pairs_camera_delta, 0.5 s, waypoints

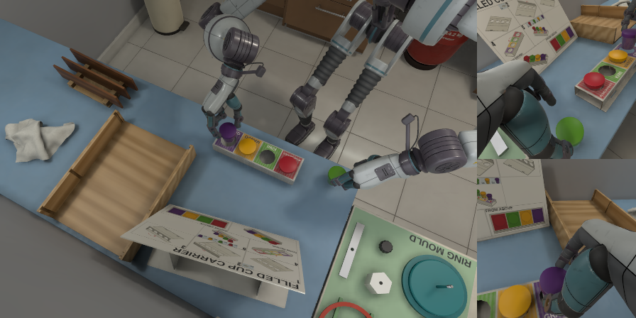R -36 -96 962, 21 67 71, -86 47 -19, 31, tips 22 22 153, 22 92 155, 9 55 79. L 321 43 899, -20 10 98, 84 -50 22, 46, tips 22 -12 153, 21 -103 155, 9 -54 93. Camera 1735, -1 -40 -92

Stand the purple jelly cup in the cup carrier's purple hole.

R: position x=-2 y=+15 z=+30 rotation rx=+0.0 ry=+0.1 rz=+0.7 grip=-14 thumb thumb_x=+1 thumb_y=+11 thumb_z=-2 index index_x=+2 index_y=-12 index_z=-2 middle middle_x=+0 middle_y=+0 middle_z=+0 | L: position x=+0 y=+0 z=+0 rotation rx=-0.1 ry=+0.3 rz=-0.1 thumb thumb_x=+0 thumb_y=+1 thumb_z=+0 index index_x=+0 index_y=+0 index_z=+0 middle middle_x=+0 middle_y=+0 middle_z=+0
